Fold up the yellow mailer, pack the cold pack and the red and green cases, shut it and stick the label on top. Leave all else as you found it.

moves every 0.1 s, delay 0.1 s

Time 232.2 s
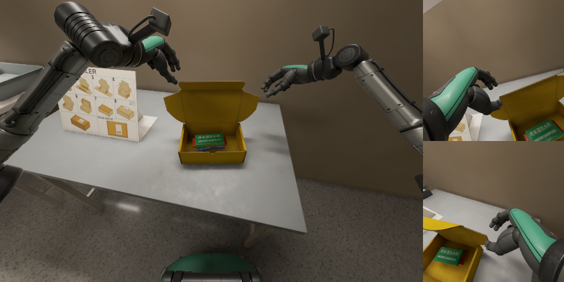C547 R552563372433574499501502600034t515522625i523571625m506571625r490540567l478539559e606556272 L468544358536586535504536407034t515478624i524428626m506429625r490460566l479460559e394555273 E500538

L460519516486506487500
L462523517486506487500
L466526519486505487500
L471529522485504487500
L480531525485504487500
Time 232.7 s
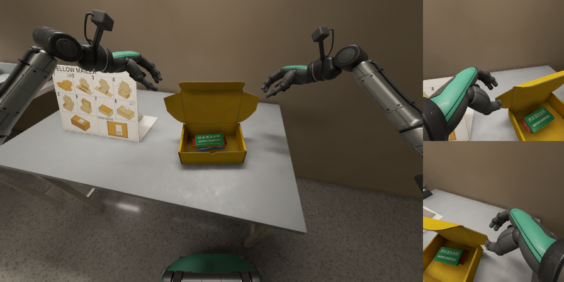C547 R552563373433574499501502600034t515522625i523571625m506571625r490540567l478539559e606556272 L451556366558581510501511401034t515478624i524428626m506429625r490460566l479460559e390557268 E500538

L487531525486503488500
L495520516491501492500
L499508506
hold
hold
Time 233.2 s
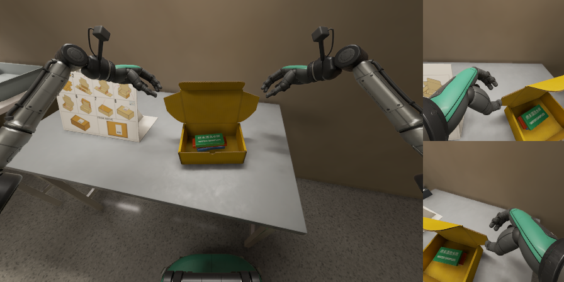C547 R552563373433574499501502600034t515522625i523571625m506571625r490540567l478539559e606556272 L447564373567574498499498400034t515478624i524428626m506429625r490460566l479460559e395559272 E500538

hold
R494506501501499500500t500504500i500497500m500498500 L505506498501499500500t500498500i500503500m500503500
R489512501t500504499i500499500m500499500r500500499 L510513497i500502500m500501500
R486516500501498500500t501511498i500495499m500496499r500500498l501500499 L513516496501499500500t500491499i499505499m500504499r500500499l500500499
R487514499t500504500i500496500m500496500r500500499l501500500 L512514497501499500500t500497500i500505500m500504500r500500501l500501500
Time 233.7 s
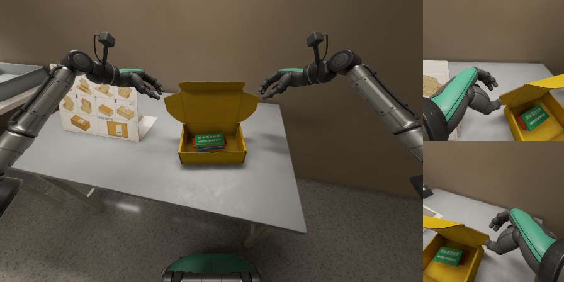C547 R548567373433574499499501600027t515527624i523569625m506569625r490540566l479539559e605558272 L451568372567574500501499400029t515475624i524431625m506431625r490460566l479460559e395562271 E500538

R487514499501499500500i500495500 L512513498501499500500t500497500m500505500
R488513500t499497501i500499501m500499501r500500501l500500501 L512513499t500498500i500501500m500501500r500500501
R488513500t500507498i500497499m500497499r500500499l500500499 L512512500t501489497i499505498m500505498r500500498l500499498
R489511500t499500500i500499500m500498500r500500501l500500501 L511512500t500501500i500501500m501500500r500500499l500499500
R493507499t500506499i500496499m500497499r500500499l500500499 L507508500t500496499i500504499m500503499r500500499l500500499
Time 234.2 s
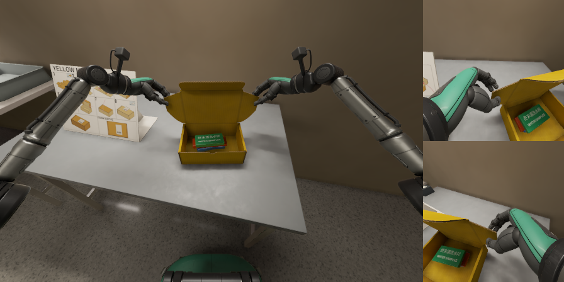C547 R542574373433575499498500600017t515533623i523564625m506564625r490540565l479539559e603561272 L457575371567574501501500400014t516466623i523437624m506437624r490460565l479461558e397565270 E500538

Rt501510498i499494499m500495499r500500497l500501498 Lt499505502i501498501m500499501r500500501l500500501
Rt500498500i500501500m500500501r500500501l500500501 L500499500t500497500i500501500m500502500r499500500
Rt500498501i501500501m500500501r500500501l500500501 Lt499502501i500499501m500500501r500500501
Rt499498502i501498501m500497501 Lt500497501i500504501m500504501
Rt500501501i500496500 Lt500497501
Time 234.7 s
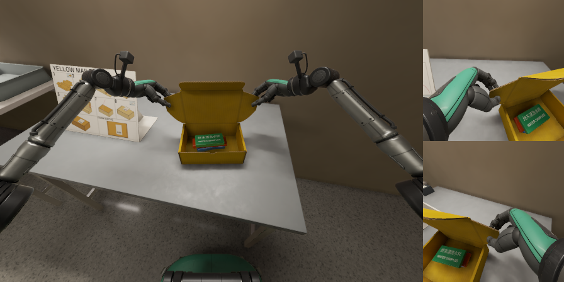C547 R542574373433575499498500600014t515533624i524562626m506562625r490540566l479539560e603562272 L457575371567574501501500400016t515468624i524437626m506438625r490460566l478461559e397565270 E500538

Rt500504500i500494500m500495500 Lt500496500i500506500m500505500
Rt500505500i500495500m500495500 Lt500494500i500507500m500506500
Ri500495500m500495500 Lt500495500i500507500m500505500
Rt500504500i500494500m500495500 Lt500495500i500507500m500505500
Rt500505500i500499500m500495500 Lt500495500m500505500
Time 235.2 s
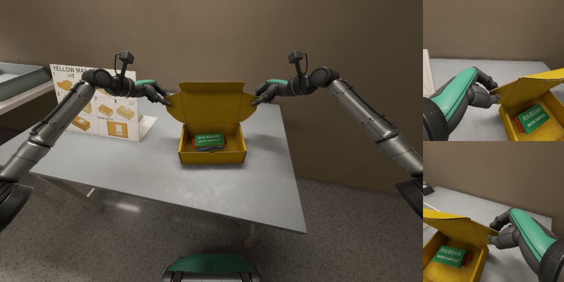C547 R542574373433575499498500600001t515538625i524555626m506555626r490540566l479539559e603562272 L457575371567574501501500400002t515462625i524446626m506445626r490460566l478461559e397565270 E500538

Rt500504499i499497499m500498499 Lt500494498i499504498m500502499
Rt501512495i498495497m500495497r500500498l500500498 Lt501486495i498507497m500505497r500500497l501500498
Rt502519492i498490496m499492495r500500497l501500497 Lt502479490i497510495m499508494
Rt502521491i498490496m499491495 Lt502479491i497511495m499509495r500500497l501500497
R500499500500502500500i498489496m499490495r500500497l501501497 L500499499500499500500t502478491i497513495m499510495r500500497
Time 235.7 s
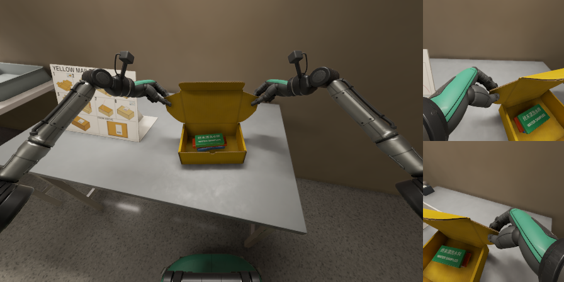C547 R542574373433575499498500600000t515540624i524554625m506553625r490540563l479539557e603562272 L457576371567574501501500400000t515460624i524448626m506447625r490460563l479461557e397565270 E500538

R500499497500508500500r500500497 L499499497500492500500r500500497l500500498
R500499494500515500500l500500498e513497488 L499500495500485500500r500500497l500500498
R500499492500519500500r500500497l500500498 L500500492500481500500r500500497l500500498e488499488
R499499492500519500500 L501499492500480500500
R499499493500519500500t503520491i497491496r500501497l500501498 L501499493500480500500t503478491i496511496r500499497l500499498
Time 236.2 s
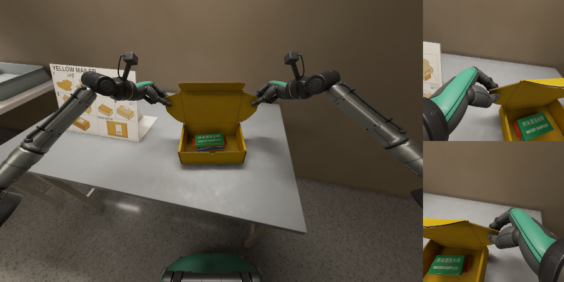C547 R541574371435575515522500598000t515540624i524552625m507554626r490540559l479540554e608561267 L457575369565574517525500403000t515460624i525449626m507446625r491460559l479460554e393565266 E500538

R498500493500520500500 L501500493500481500500
R497499491500520501500 L502500492500481500500
R496499490500520501500t504520492i498492497m498487493r499501498l500501498 L504500490500480500500t504478491i497510495m498512493r499499499l500499498
R495499489500519500500 L505500489500480500500
R493499490500519500500 L507500489500480499500
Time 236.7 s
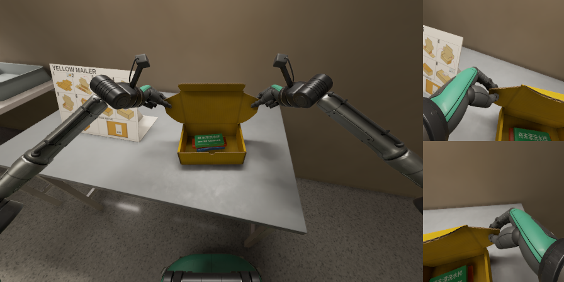C547 R541574367444574536554500584000t513541624i523551625m507556626r490541556l478541551e607564266 L458575366555575538556501417000t513460624i524450625m505445626r490459557l478459551e394569265 E500538

R491500489500520500500t506519492i498493497r500502499 L509500489500480499500t506479491i497508496r500499499
R489500488500520501500 L511500489499481499500
R485500487499519501500m498485492 L515500488499481500500
R482500488499519501500e476507518 L518500488499481500500t507480492i496511496m501514493r500499499
R477500490499519500500i498490496 L522501490500481500500
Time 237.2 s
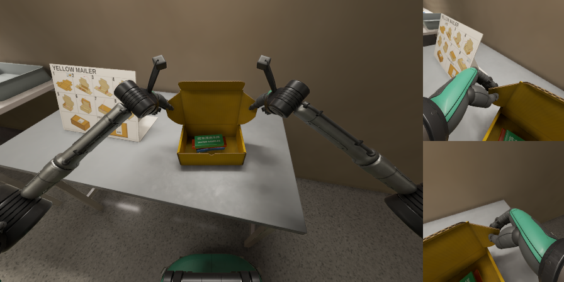C547 R537574362459574553579500561000t514542623i523554626m505555625r490543556l478542551e599569271 L463575361539574554581500441000t514459624i525447626m504446625r490458556l478459551e404574270 E500538

R475500492500518500500 L525501492500482499500i496514494m501512494
R478501495499512500500i497488495m501489495 L523502496499487499500
R483501498499506500500t502514495i498490496m501493497 L518502499t502484494i497512495m500506497
R491501500499499500500t499506498i499496498m500499499 L510502501499501500500t499494498i498504499m499501500
R496501501499495500500t498500500i500499500m499501500 L504502501499505501500t498499500i499501500m500498501e495497500
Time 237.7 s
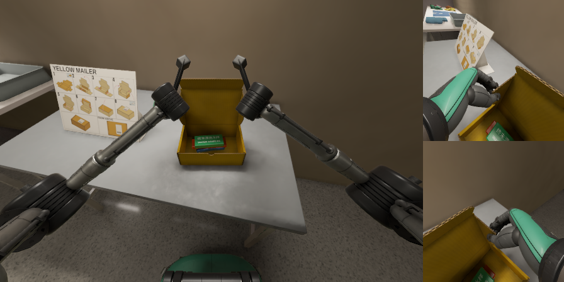C547 R529574360470574560589499545000t518540624i524557626m506552625r490543556l478542551e588571278 L470575359529574561591500458000t518461625i525445627m506449624r490457556l478459551e415576276 E500538

R502501502499491500500t498500499i500499500m499502500 L498502501499509501500t498500500i499500500m500497501
R506502502499490500500t498499499i500500499m499503500 L493502502499511500500t498501499i499500499m500496500
R509502502499489500500t498499499i500501499m499504500 L491502503499511500500t498501499i498499499m499496500
R510501502499489500500t498495499i500506499m499507500r500499501l500499501 L490501502499511500500t498505499i499493499m499493500r500501502l500501501
R513496500500488500500t498487500i500512499m500512501r500499502 L488497500500512500500t498512500i500485500m500488501r500503503l501502503
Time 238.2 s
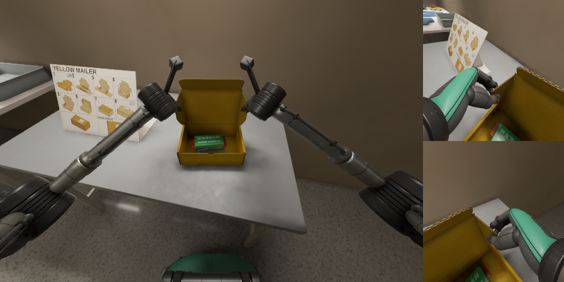C547 R532574361461574554581500558006t516537624i524559626m504557624r490543556l478541551e595570273 L467575360537574556583500444006t516464624i524442626m505444624r490458556l478459551e408575272 E500538

R516491498500487500500t499483501i500518499m501516501r500498506l500499504 L484492498500513500500t499516500i500482497m501484501r500502506l500502505
R520484495500485500500t500481501i499521499m502518501r500499504l501499504e531483481 L479484494500515500500t499518500i499482498m501481500r500501504
R523480494500483500500t500484500i500515500m501516500r500497504l501499506 L476478492500517501500t500517500i499486499m501482500r500500503l500500502
R524480495500482500500i500507500m501511500r500499505 L477479494500518501500t500511500i500492501m500489500r500499504l500499503e468480480
R521484499500481500500t500494500l500499504 L480484499500519500500m500495500e473480481
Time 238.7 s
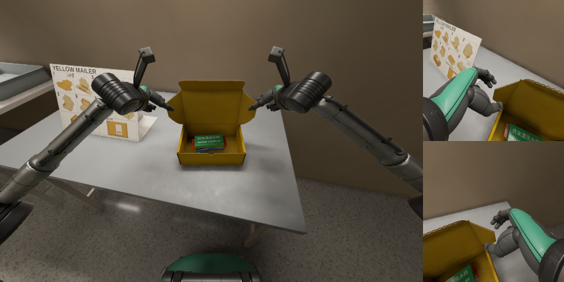C547 R542567358448574542563500578053t515514624i523583625m506580625r490540562l479539557e610562264 L457568357550575544565500424054t515487624i523418625m506419625r490460562l478461556e393568263 E500538

R518490505500481500500l500500502 L482490505500519500500e479484484
R516495510500481500500r500500502 L484495509500519500500r500500502l501500501e485487489
R515498512499481500500r500500501 L485498511500520500500
R514497512500480500500 L486497511500520500500r500501501
R512498511500480500500 L487498511500519500500l500501501
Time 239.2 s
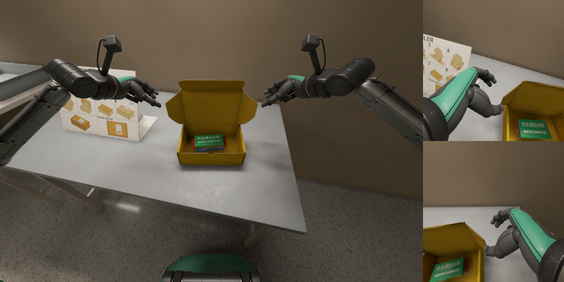C547 R550563362437574522534500594057t515511624i524583625m506582625r490540566l478539559e615556259 L449565360562575524536500407056t515489624i524418625m506418625r490459566l479460558e386562258 E500538

R510501511500481500500 L490500511500519500500
R504504512500481502500 L496505512500520498500
R499510513500481504500 L501509513500520496500
R493514514500481505500 L506514514500519495500
R491516515500481505500 L509516514500519495500
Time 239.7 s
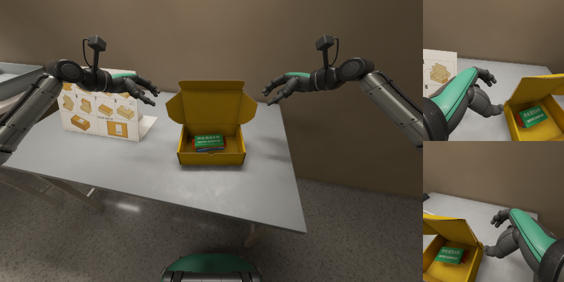C547 R551567367430571500501501600057t515511624i524583625m506582625r490540566l478539559e610559266 L448568366570571501503499400056t515489624i524418625m506418625r490460566l478461559e391563265 E500538

R490517515500481505500 L511517514500519495500
R490517514500481505500 L510517515500519495500
R489517514500482505500 L510517515500518495500
R489516514500483504500 L510516513500517495500
R493510508500489502500 L507511508500511497500
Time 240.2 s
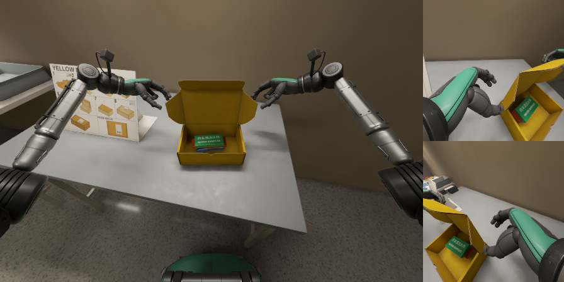C547 R545575374428565476468500595057t515511624i524583625m506582625r490540566l478539559e594560280 L453576372573565478471500404056t515489624i524418625m506418625r490460566l478461559e405564278 E500538

L503504503
R501500499
R501499499500500500500
hold
hold
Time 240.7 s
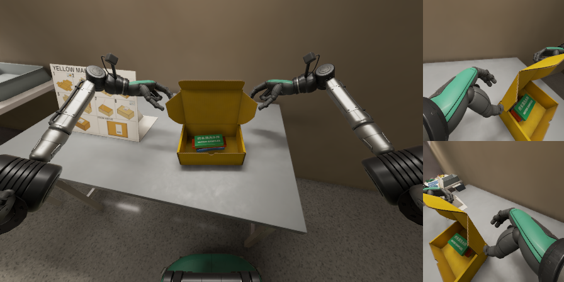C547 R545576374428564472464500593057t515511624i524583625m506582625r490540566l478539559e591559283 L454577373573564475467500405056t515489624i524418625m506418625r490460566l478461559e407563280 E500538

hold
hold
R494499497501501500500 L507498501500501500500
R487498496500502500500 L514498502500502500500
R484499492500502500500 L518498499500503500500
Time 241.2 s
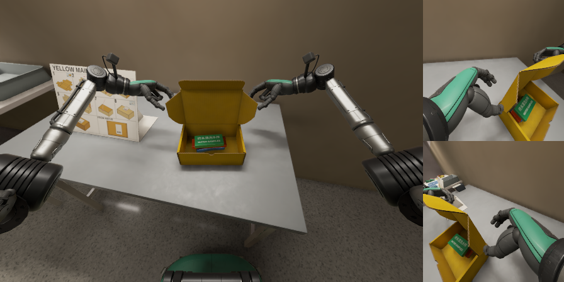C547 R542576374428564474465500594057t515511624i524583625m506582625r490540566l478539559e592561282 L457577373572564474466500406056t515489624i524418625m506418625r490460566l478461559e409563281 E500538

R484499490500502500500 L517499494
R483500485 L517500488
R481499484t500501500i500499501m500499500e509506490 L518500484t500499500
R478499487t501501500 L521499486i500501500
R476498491 L524498491
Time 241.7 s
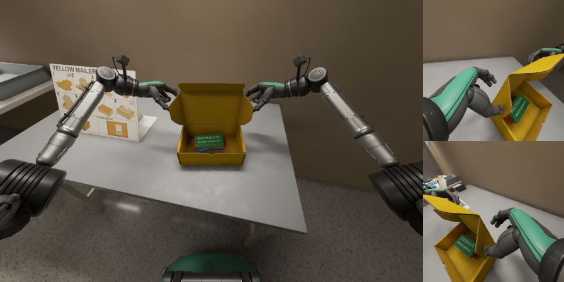C547 R533576368428564475467500594056t513511624i524582626m506582625r490540566l478539559e595564277 L466576368572564473465500406056t514488624i524418625m506418625r490460566l478461559e408567279 E500538

R477497497498500500500t502501500 L523497496498500501500t502499500
R480496501497500499500t502503500i500498500m500497500 L521496500497500501500t502497500i500503500m500503500
R483496502497500499500t502505500i500495500m500495500 L517495502497500501500t502495500i500505500m500505500
R485497502m500495500 L515497502i500505500
R487498502499500500500t502499500i500495500m500496500 L513498502t503500500i500505500m500505500
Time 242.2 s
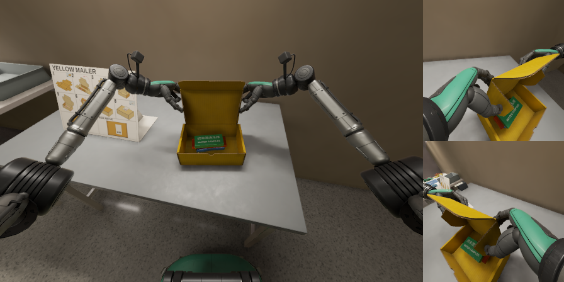C547 R524574367429564472467504594048t512514624i524578626m506577625r490540566l478539559e592564280 L476575368571564470464496407050t512487624i524422625m506422625r490460566l478461559e411566281 E500538

R489499502t503506500i500498499m500498499r500500499 L511499502t503494500i500502500m500502500r500500499
R492499502500502500500t503507500i500498499r500501498l501500499 L507500502500498500500t503493500r500500498l501500499
R495499502500504500500t503509499i500498499m500497499l501500498 L505500502499497500500t503490499i500502499m500502499l501499498
R497499502500504500500t503508500i500497500m500497500r500501498 L503500501499496500500i500503499m500503499r500499498
R498500502500504500500t503507499i500496500m500496500r500500498l500500498 L502499501500496500500t503493500i500504500m500504500
